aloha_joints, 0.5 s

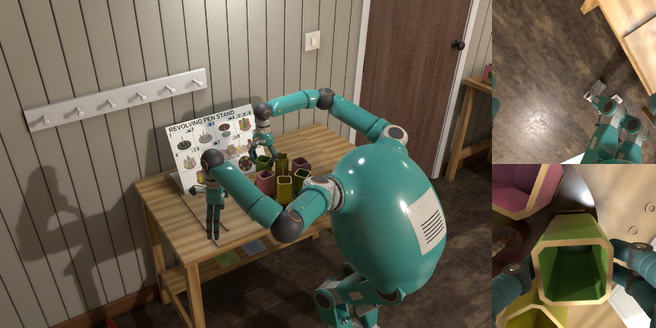R joints 141 26 -81 75 -69 92 -118, 481 108 932, -1 0 -100, 96 29 -1, 53, tips 0 -36 145, 12 35 147, -12 35 147. L joints 116 141 -66 108 -65 110 -53, 262 548 1009, 0 0 -100, 61 -79 0, 126, tips 0 75 145, 12 -74 147, -12 -74 147. Torso joints 330. Base. Camera -673 1273 1998, 61 -57 -55, -69 -72 -3
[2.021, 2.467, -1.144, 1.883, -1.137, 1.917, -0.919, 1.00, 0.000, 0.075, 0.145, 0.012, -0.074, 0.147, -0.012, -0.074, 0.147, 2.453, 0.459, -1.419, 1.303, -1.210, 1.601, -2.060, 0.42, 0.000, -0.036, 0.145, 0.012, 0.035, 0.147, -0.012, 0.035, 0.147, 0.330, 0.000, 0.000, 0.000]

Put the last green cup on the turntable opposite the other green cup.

[2.021, 2.467, -1.144, 1.884, -1.137, 1.917, -0.918, 1.00, 0.000, 0.075, 0.145, 0.012, -0.074, 0.147, -0.012, -0.074, 0.147, 2.430, 0.477, -1.427, 1.357, -1.231, 1.565, -2.025, 0.30, 0.000, -0.024, 0.143, 0.012, 0.025, 0.146, -0.012, 0.027, 0.146, 0.330, 0.000, 0.000, 0.000]
